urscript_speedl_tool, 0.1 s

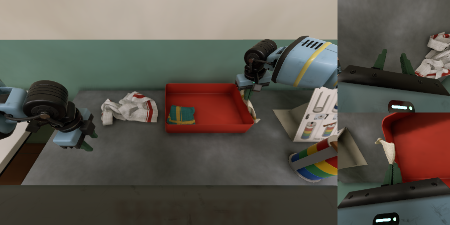R 359 424 423, 25 97 -1, -97 25 4, 2. L -271 422 200, -1 100 0, 0 0 100, 39. Base. Head 0 52. Camera 563, 0 79 62, 100 0 0

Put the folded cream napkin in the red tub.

speedl(in_tool([0.011, 0.076, 0.027, 0.22, 0.01, -0.09]), a=5) # right
rq_move(255) # right
speedl(in_tool([0.000, 0.000, 0.000, 0.00, 0.00, 0.00]), a=5) # left
rq_move(166) # left
set_base([0.000, 0.000, 0.00])
set_head([0.00, 0.00])
